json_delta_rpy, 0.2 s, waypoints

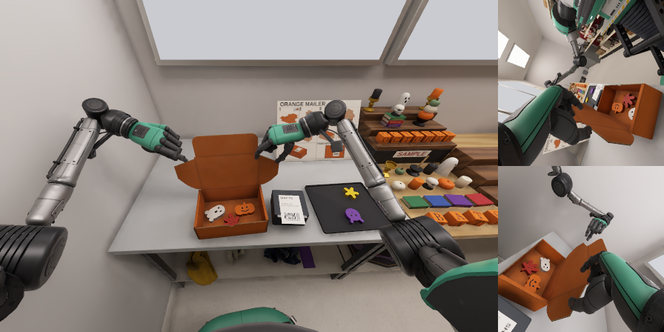R 501 -140 1038, 17 31 -93, 3 95 32, 38, tips 15 10 124, 15 83 126, 6 44 74, -10 40 66, -21 39 59. L 524 136 1052, 14 -55 -82, 63 69 -36, 23, tips 15 -20 124, 15 -73 126, 6 -44 75, -10 -40 66, -21 -39 59. Base. Head -9 40. Camera 108 -13 1381, 72 -12 -68, -16 -99 1

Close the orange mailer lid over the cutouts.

{"right": {"position": {"x": 10.5, "y": -7.3, "z": 5.7}, "rotation": {"roll": 1.0, "pitch": -2.3, "yaw": 9.5}, "thumb": {"thumb_x": 0.0, "thumb_y": -0.3, "thumb_z": 0.0}, "index": {"index_x": 0.0, "index_y": 0.3, "index_z": 0.0}, "middle": {"middle_x": 0.0, "middle_y": 0.0, "middle_z": 0.1}, "ring": {"ring_x": 0.0, "ring_y": 0.1, "ring_z": -0.1}, "little": {"little_x": 0.5, "little_y": -0.1, "little_z": 0.0}}, "left": {"position": {"x": 8.4, "y": 0.3, "z": -3.4}, "rotation": {"roll": 0.1, "pitch": 0.0, "yaw": 0.1}, "thumb": {"thumb_x": -0.2, "thumb_y": 0.3, "thumb_z": 0.0}, "index": {"index_x": -0.1, "index_y": 0.4, "index_z": 0.0}, "middle": {"middle_x": -0.1, "middle_y": -0.2, "middle_z": 0.4}, "ring": {"ring_x": -0.1, "ring_y": -0.8, "ring_z": 0.4}, "little": {"little_x": 0.2, "little_y": 0.0, "little_z": 0.0}}, "base": {"forward": 0.1, "left": 0.0, "turn_left": 0.0}}
